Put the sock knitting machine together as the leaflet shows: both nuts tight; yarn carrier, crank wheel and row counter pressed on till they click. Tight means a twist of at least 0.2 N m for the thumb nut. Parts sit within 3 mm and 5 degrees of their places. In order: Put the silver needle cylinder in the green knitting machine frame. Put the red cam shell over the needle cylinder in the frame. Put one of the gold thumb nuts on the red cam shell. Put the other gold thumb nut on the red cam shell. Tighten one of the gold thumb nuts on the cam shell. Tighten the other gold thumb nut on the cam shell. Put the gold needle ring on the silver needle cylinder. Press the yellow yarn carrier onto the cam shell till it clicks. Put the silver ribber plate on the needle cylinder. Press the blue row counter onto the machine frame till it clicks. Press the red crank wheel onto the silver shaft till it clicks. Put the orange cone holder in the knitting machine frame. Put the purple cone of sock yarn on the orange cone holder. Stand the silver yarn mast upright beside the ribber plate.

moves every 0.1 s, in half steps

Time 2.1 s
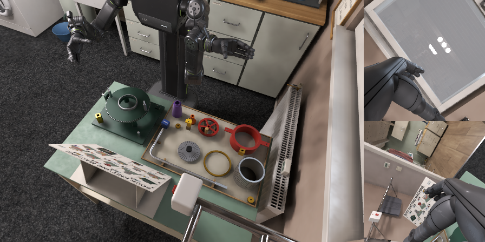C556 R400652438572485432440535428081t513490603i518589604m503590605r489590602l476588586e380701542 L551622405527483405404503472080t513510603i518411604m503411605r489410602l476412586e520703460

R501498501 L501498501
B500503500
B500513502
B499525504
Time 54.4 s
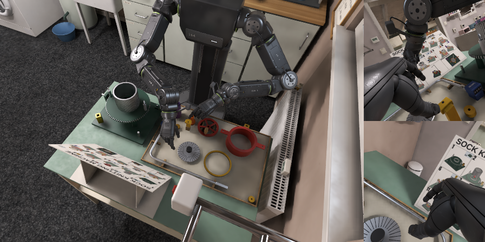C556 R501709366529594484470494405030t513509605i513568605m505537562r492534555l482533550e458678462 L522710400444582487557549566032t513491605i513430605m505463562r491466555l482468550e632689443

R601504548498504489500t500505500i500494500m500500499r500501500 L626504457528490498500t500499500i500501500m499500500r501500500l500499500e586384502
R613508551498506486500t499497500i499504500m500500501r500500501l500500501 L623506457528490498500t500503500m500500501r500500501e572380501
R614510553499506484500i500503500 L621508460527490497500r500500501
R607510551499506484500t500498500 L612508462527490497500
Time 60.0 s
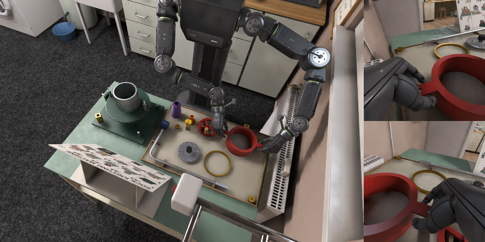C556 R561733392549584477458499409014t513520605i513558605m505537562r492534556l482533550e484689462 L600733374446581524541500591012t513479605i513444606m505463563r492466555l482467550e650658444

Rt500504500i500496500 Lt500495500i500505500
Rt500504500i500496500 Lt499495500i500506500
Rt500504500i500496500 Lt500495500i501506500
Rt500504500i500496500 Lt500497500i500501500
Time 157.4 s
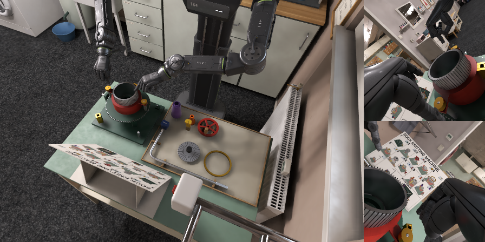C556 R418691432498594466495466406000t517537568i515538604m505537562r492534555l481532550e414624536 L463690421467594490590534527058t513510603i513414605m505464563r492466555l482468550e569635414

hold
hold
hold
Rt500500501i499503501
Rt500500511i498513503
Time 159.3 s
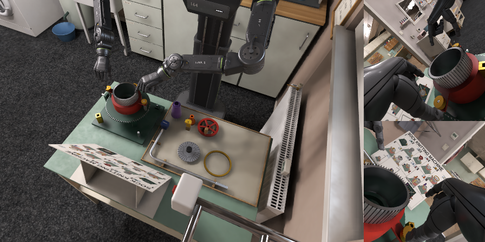C556 R418692433500596471500471404047t512500604i512582605m505537562r492534555l482533550e413622534 L463691420471595490589530533044t513499604i513421606m505464563r492466555l482468550e568635415

R491510505523476501500t500512500i500487500 L495510491506472483500t500486500i500508499
R487510507525476504500t500512500i500488500e488448446 L496510493508470482500t500494500i500508499
R487510507527474505500t500506500i500494500 L496512493511468479500t500495500
R491512505528474504500t500505500i500494500 L496514493511464479500t500496500i500506500
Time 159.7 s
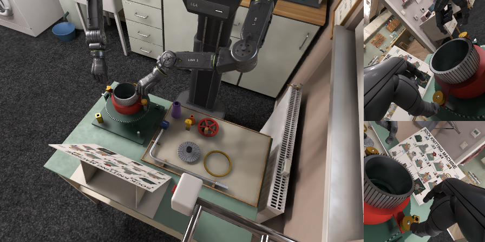C556 R415695434501599485514485402028t512512605i512569605m505537562r492534555l482533550e411613526 L462693418484598491585518550030t513490604i513431605m505464563r492466555l482468550e561633416

R497512506525474504500t500501500i500497500 L495514491512464481500i500505500
R498514504522476504500t501507499i501492499m500500499r500500499l500500499 L495514491513466482500t500497500i500505500m500500499
R498516504517482504500t500501500i500498500m500500501r500499500l500499500 L496514493512470483500t499500500i500502500m500499500
R498514504511488503500t501505500i501494500m500500499l500500499 L497516494510474488500t500496500i500504500
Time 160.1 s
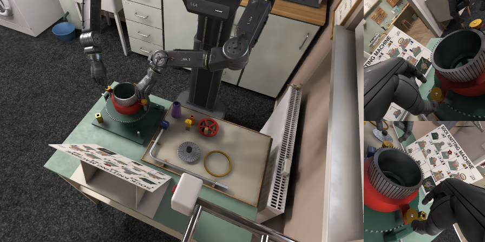C556 R414697435501600497526497404021t513516604i513563605m505537562r492534555l482533550e411614521 L461696417495600496576506565024t513487604i513435605m505464562r492466555l482468550e554634419

Rt500498501i500502501m500500501r500500501l500500501 L499518493507480490500t500489499i501511499m500500498r500500498l500500498
Rt500498500 L500514494506486495500t500500501i500499500m500501500r499500500l500499500
R501500501501498501500 L501508499t500503500r500500501
L503502500501496499500m500500501r500500501l500500501
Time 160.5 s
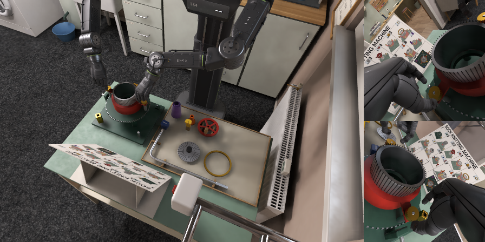C556 R414698435500600500529500404024t513514604i513564606m505537563r492534556l482533550e411615520 L461698416500600500569500573022t513484605i513436605m505464562r492466555l482467550e551635422

R503498500
Lt500501500
hold
R506502503 L501504501
R508512503 L501512501
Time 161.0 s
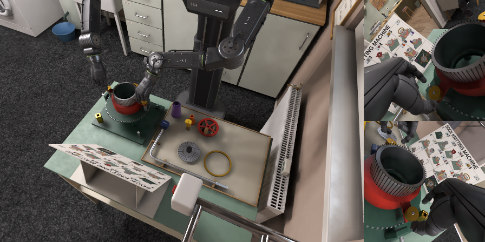C556 R414699435500600500530500404024t513514604i513564606m505537563r492534556l482533550e412615520 L461699416500600500568500573024t513486604i513435605m505464562r492466555l482467550e550635422

R510520502 L501520501
R508524500 L501524501e497524514
R506522500 L501522501e499528517
R504518502 L501520501e499528517
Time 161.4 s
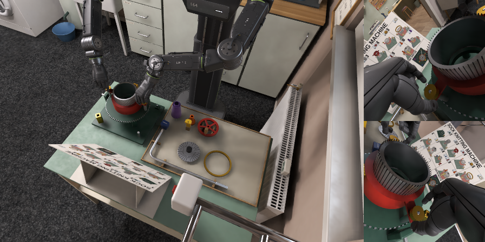C556 R415702435500600500530500404024t513514604i513564606m505537563r492534556l482533550e412617518 L460702416500600500568500573024t513486604i513435605m505464562r492466555l482467550e550639424

R501510501 L503512500e501520513
R503504500
hold
hold
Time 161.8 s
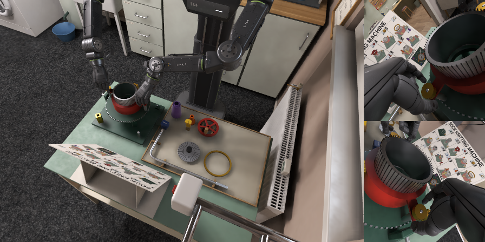C556 R414704435500600500530500404024t513514604i513564606m505537563r492534556l482533550e412618518 L460704416500600500568500573024t513486604i513435605m505464562r492466555l482467550e550641425

hold
Rt500505500i500494500 L503500503t500495500i500504500
hold
Rt500505500i500494500 Lt500495500i500504500
Rt500504500i500494500 Lt500496500i500504500
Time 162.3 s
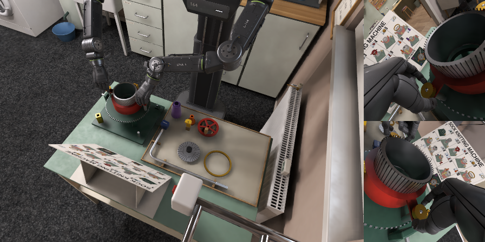C556 R414704435500600500530500404017t513518604i513559606m505537563r492534556l482533550e412618518 L460705416500600500568500573018t513482604i513439605m505464562r492466555l482467550e550641425

Rt500504500i500494500 Lt500496500i500504500
Rt500504500i500493500 Lt500496500i500504500
Rt500506499i501491498m500500499r500500499 Lt500501500i500504500
Rt502521493i504477491m500500497r500500498l501500498 L503498500t500499500i500501500
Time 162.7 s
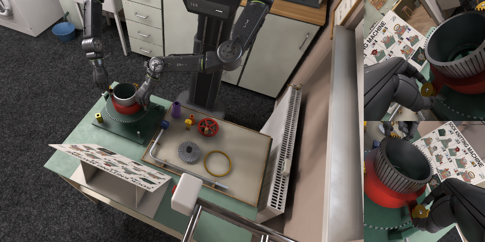C556 R415704435500600500530500404013t512521605i513555606m505537562r492534556l482533550e412618518 L460705416500600500568500573014t513480605i513442605m505464562r492466555l482467550e550641425

Rt504535484i507466480r500500497 Lt501484496i502514496m500500499r500500499l501500499
Rt505538481i506463477m500500497l501500498 Lt503469488i504527489m500500497r500500497l501500498
Rt505539480i505462476m500500497r500500498l501500498 Lt505460480i506535481
Rt507538480i507463477r500500498 Lt505462480m500500497l501500498
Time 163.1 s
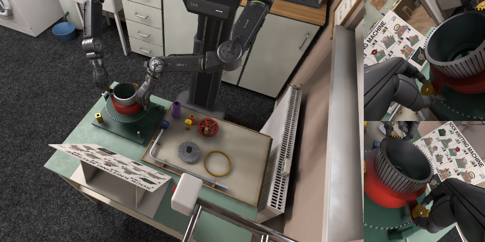C556 R415704435500600500530500404010t511523604i514554605m505537558r492534553l483533548e412618518 L460705416500600500568500573009t514476604i514444605m505464560r492466553l482467548e550641425

Rm500500497r500500498l500500498 Lt504462480i505536480m500500497r500500498l501500498
Rr500500498l500500498 Lr500500498
Lm500500497r500500498l500500498
Rt507537481i508461476m500500498r500500498l500500498
R503498500500502500500 Lm500500498r500500498l500500498
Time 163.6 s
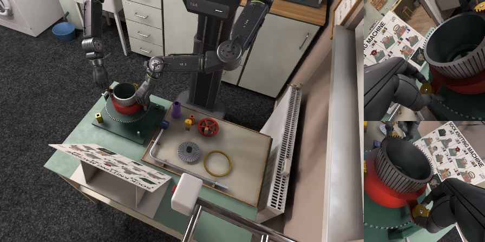C556 R415704435500600500530500405010t511523604i513554605m505537555r492534550l482533545e412618518 L460705416500600500569500573008t514475604i514445605m505463555r492467551l482467546e550641425

Lm500500498r500500498
Rm500501498r500501498l500501499
hold
L504498496500504500500m500499499r500499499l500499499
L504498496500512500500
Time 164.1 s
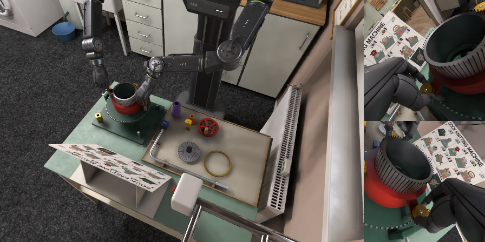C556 R415704435500600500529500404010t511523604i513554605m505538553r492534548l482534544e412618518 L460705416500600500570500572009t514475604i514445605m505463553r492466549l482467544e550641425

L504498496499520499500
Rt508537481i508462477r499501499l500501499 L504498496500524500500
L504498496500526500500r499499499l500499499
L504498496500526500500
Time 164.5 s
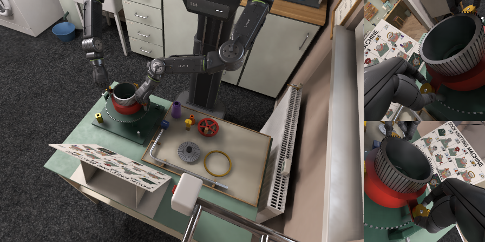C556 R415704435500600500529500404010t511523604i513554605m505538553r491535547l482535543e412618518 L460705416500600500578500563008t516475604i514445605m505462553r492466548l482466544e552641424

L504496496500528500500
L504496496500528500500
L504498496500526500500t499465481r500499499
L504498496500526500500
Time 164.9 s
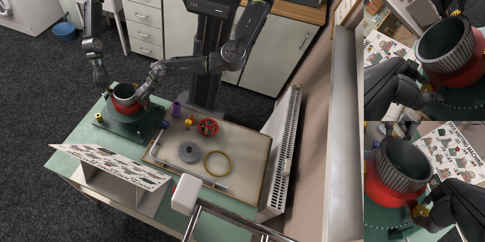C556 R415704435500600500529500404010t511523604i513554605m505538553r491535547l482535543e412618518 L460705416500600500587500550008t518474604i513446605m505462553r491465547l482465543e553639422

L504498496500526500500
L504496496500528500500
Rt509537480r500501500 L504496496499526501500e499482490
L504496496499526501500t495466482i507535480
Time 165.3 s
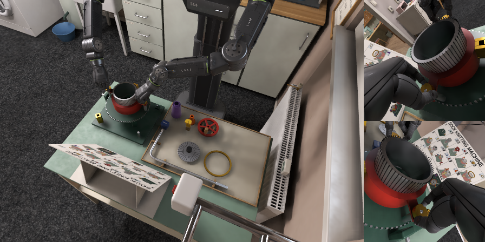C556 R415704435500600500529500404010t512523604i513554605m505538553r491536547l482535543e412618518 L460705416500600500594500534006t520473603i513446605m505463553r491464547l482465543e554638421

L504498496500526500500
L504496496500528500500
L504496496500524500500t492467482i507535479
L503496494500518500500
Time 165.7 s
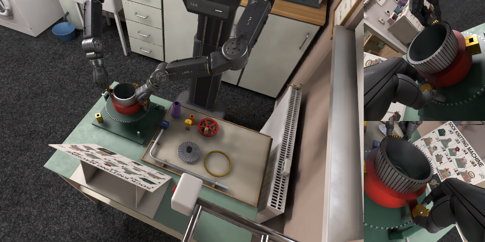C556 R415704435500600500529500404010t512523604i513554605m505538553r491536547l482535543e412618518 L460705417500600500598500520006t521473603i513446605m505463553r491464547l482465543e554635420

L505496493500514500500
L503496494500512500500
L505496493500510500500t491467482
L505496493500508500500
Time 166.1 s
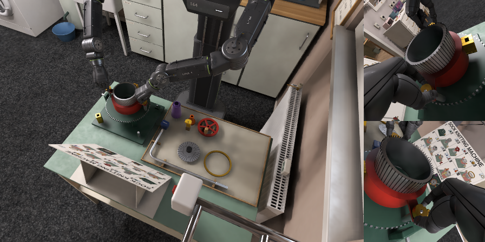C556 R415704435500600500529500404010t512523604i513554605m505538553r491536547l482535543e412618518 L460705417500600500599500514006t521473603i513446604m505463553r491464547l482465543e553635420

L505496493500508500500t490467482i507535478
L503496494499510501500
L503496494499510501500
L505496493499510501500t489467482
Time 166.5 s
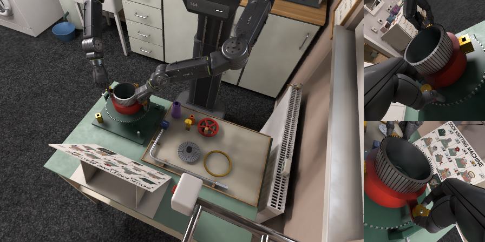C556 R415704435500600500529500404010t512523604i513554605m505538553r491536547l482535543e412618517 L460705417500600500600500509006t520473603i513446604m505463553r491464547l482465543e553635420

L505496493500510500500
L505496493500510500500
L505496493500510500500
L505496493500510500500
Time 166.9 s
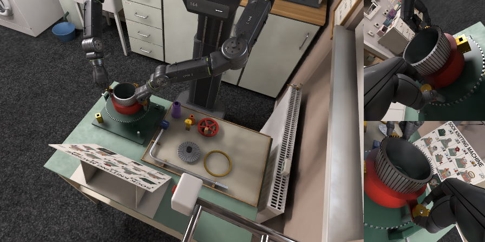C556 R415704435500600500529500404010t512523604i513554605m505538553r491536547l482535543e412618517 L460705417500600500600500503006t520473603i513446604m505463553r491464547l482465543e553635420

L505496493500510500500
L503496494499510501500
L505496493499510501500
L505496493499510501500
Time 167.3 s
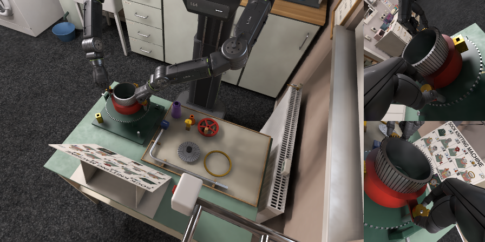C556 R415704435500600500529500404010t512523604i513554605m505538553r491536547l482535543e412618517 L460705417500600500600500498006t520473603i513446604m505463553r491464547l482465543e553635420

L505496493499510499500
L503496494499510499500
R503498500500500500500 L503498500500500500500
hold
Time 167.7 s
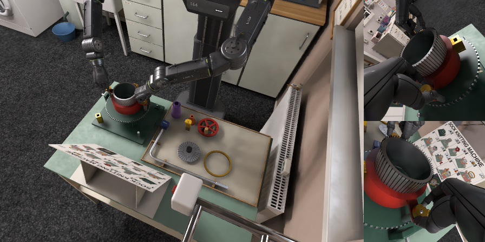C556 R415704435500600500530500404010t512523604i513554605m505538553r491536547l482535543e412618517 L460705417500600500600500494006t520473603i513447604m505463553r491464547l482465543e553635420

Rt510537480
Lt501470482i504525485
hold
hold
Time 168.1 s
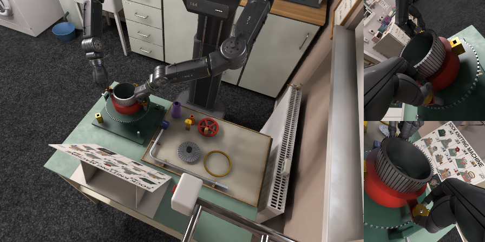C556 R414704436500600500530500405010t513524604i513555606m505538553r491536547l482535543e412618517 L459705418500600501600500496000t520458598i515454602m505463553r491464547l482465543e553635420

L509496486497504500500t498481489i505527483
L509496483497510500500
L509496481497516500500t497482489i505527483
L509496483499518501500t497482488i506528482
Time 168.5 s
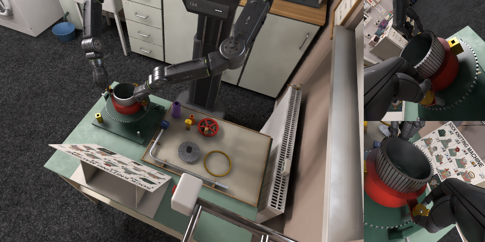C556 R414704436500600500530500405010t513524604i513555606m505538553r491536547l482535543e412618518 L459705418500600500600500490000t522452596i515456602m505463553r491464547l482465543e552636421

L512496483499518501500t496487491
L512496483499518501500
L512496483497516500500
Lt495489492
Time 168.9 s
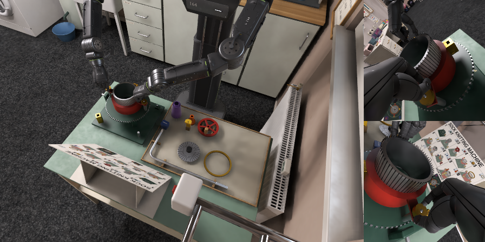C556 R414704436500600500530500405010t513524604i513555606m505538553r491536547l482535543e412618517 L459705418499600500598500478000t522450595i514455603m505463553r491464547l482465543e551637422

hold
hold
Lt494493496i505524486m500499498r500499499l500499499
R504498499500500500500 L504498499500500500500t493500500i503517491r500499498l500499498
Lt493507503i501509497m500499498
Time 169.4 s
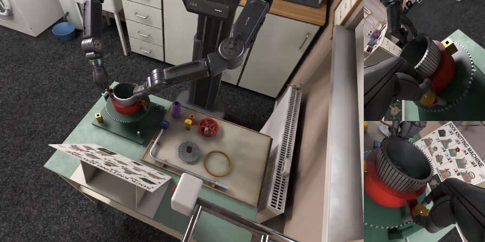C556 R414704436500600500530500405010t513524604i513555606m505538553r491536547l482535543e412618517 L459704418500600500597500477000t522451596i514455603m505462551r491464546l481464542e551637422

Lt492514506i499501501m500499498r500499498l500499499
Lt492517506i499496502m500500501r500499500l500500501
Lm500501503r500501503l501501502
Lt493508503i500503499m500502505r500501504l501502504
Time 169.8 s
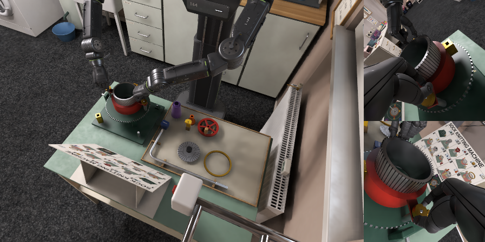C556 R414704435500600500531499405010t513523604i513555605m505538553r491536547l482535543e412618518 L458704418499600500597501477000t521458598i513452605m505462552r492464547l482465542e551637422

L507500496t495493497i503519491m500501504r500501504
L509496495t498481488i507530480r500500502
L507492496t498479486i506530478m500500499r500500499l500500499
R506496500 Lt497478486i505529479
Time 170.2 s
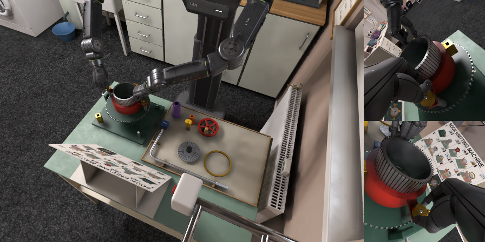C556 R414705435501600500531499405010t513523604i513555605m505538553r491536547l482535543e412618518 L458704418500600500597500477000t522451595i515458602m505463555r492464549l482466544e551637422

Lt491515508i499493503m500501507r500502507l500502505
Lt490514509i498491503
Lt490512508r500501506
Lt492507504i500499500
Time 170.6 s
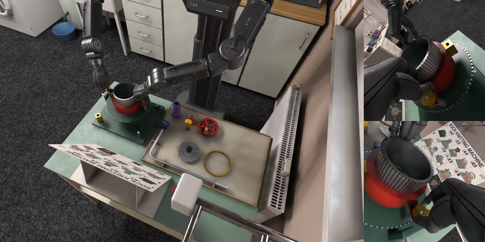C556 R415704435500600500530500405010t513523604i513555605m505538553r491536547l482535543e412618518 L459703418499600500597501477000t520456602i513450605m505464562r492466555l482468549e551636422

R504498499 Lt494496497i503517493m500500499r500500499l501499500
Lt497482488i507531484m500500497r500500497l501499498
Lt498475480i508535476
R504498502500500500500 L504498502t498476482i508533477m500500497r500500497l500500498
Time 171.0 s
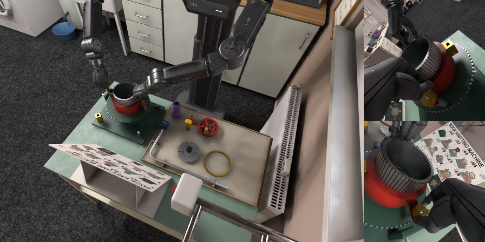C556 R414704435501600500530500405010t513523604i513555605m505538553r491536547l482535543e412618518 L458703418499600500597501477000t522451598i514457603m505464559r492466553l482467548e551636422

Lm500500497l500500498
Lt496484488i507529479r500500498
Li506527480m500500497r500500498l500500498
Lt495486490i506525482r500500498
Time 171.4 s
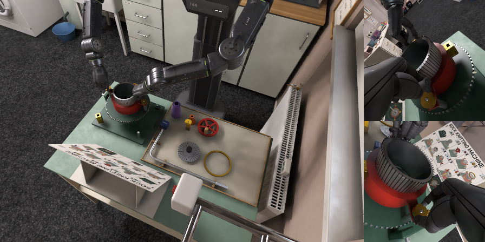C556 R414704435501600500531499405010t513523604i513555605m505538553r491536547l482535543e412618518 L458703419499600500597501477000t523448596i515460602m505464556r492467551l482467546e551636422

L504498502500500500500t495487491i506524483m500500498r500500498l500499498
Lm500499498r500499498
Lt494491494i504521485
Lt494492495i503518487l500499499
L504498502t495491495i503518486r499499500
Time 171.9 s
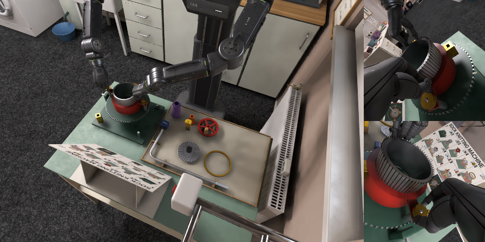C556 R414704435501600500531499405010t513523604i513555605m505538553r491536547l482535543e412618518 L458703419499600500597501477000t523450597i515462601m505463554r492466548l482465543e551636422

Lt495490494i503518485
Lr500499500
Lt495489493i502518485r500499499
Lt497489493i502518485
R504498499501508501500 Lt496494497i500513489m500500501r500500501l500500501
R504498499501518501500 Lt493512507i497495498m500501504r500502502l501501503
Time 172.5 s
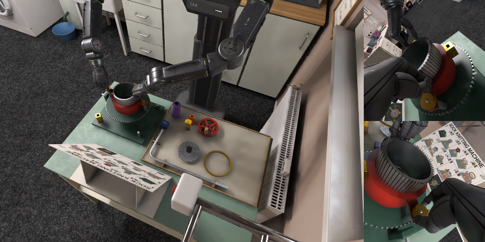C556 R414705435501600500530500405010t513523604i513555605m505538553r491536547l482535543e412618518 L458703419499600500597501477000t525449596i516463598m505463554r492464548l482465543e550636422

R504496499500526503500 Lt493533511i495476503m500501507r500501505l501502505
R504498502499530501500 Lt493536510i494470504m500500507l501502505
R503498500499530501500 Lt494532507i494475503m500501503r500500502
R503498500500528500500 Lt492520501i495479502m500500502r500500502
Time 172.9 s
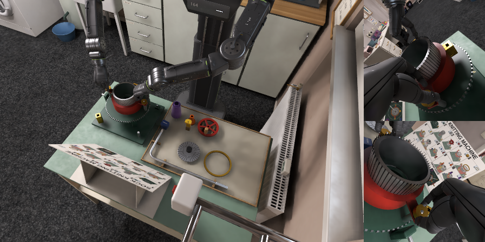C556 R415704436499600500517500402010t510523604i513555605m505538553r491536547l482535543e412615517 L459703419499600500597501477009t520477607i513447600m506463561r492466552l483467548e551636422

R501498499500528500500 Lt495507499i496481502l500500501
R500498500500528500500 Li497482503r500500502
R500498500500528500500t515538480 Lt499499499i498482502l500500501
R500498500500528500500 Lt499499499i499484501r500500501
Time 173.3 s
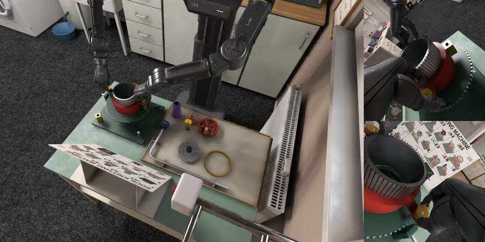C556 R415704435499600501500501400010t506524603i514554605m505538553r491536547l482535543e412615518 L459703418499600500597501477024t515488606i512439604m506464562r492466555l482467550e552637422

R500498500500528500500 Lt499499499i500486501
R499496501497528500500t518538480i508462478 Lt499499499i501487501
R499496501497528500500 Li501488501
R499496501499528501500t519538479 Li501489500
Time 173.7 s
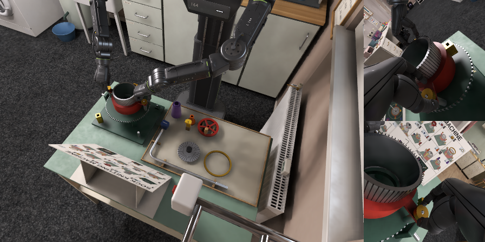C556 R415704435500600500485500401010t506524603i514554605m505538553r491536547l482535543e412618520 L459703418498600500597502477023t514486605i513437606m506464562r492466555l482467550e551636422

R499498501500526500500
R499498501500520500500 Lt499499500i500489500
R499496501500514500500 Li500489500
R499498501500512500500 Lt499499499
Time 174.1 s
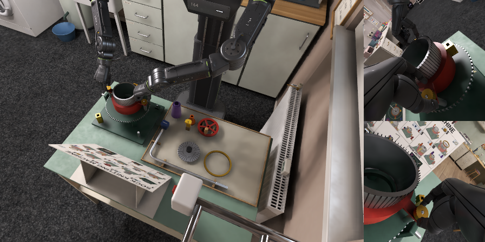C556 R415704435500600500474500403010t506524603i514554605m505538553r491536547l482535543e412620521 L459703418499600500597501477023t513486605i513437606m506464562r492466555l482467550e551636422

R499498501500512500500
R499496501500512500500
R500496503500510500500
R500498503500510500500
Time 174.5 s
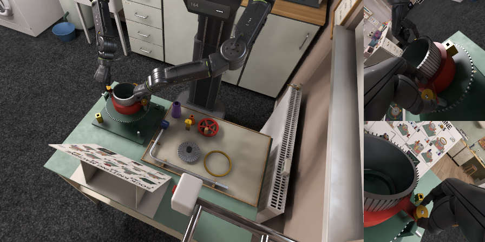C556 R415704435500600500468500405010t506523603i514554605m505538553r491536547l482535543e412620521 L459703418499600500597501477022t513485604i513437607m506464562r492466555l482467550e551636422

R500500503500500500500 L500498503500500500500i500489499
hold
hold
hold
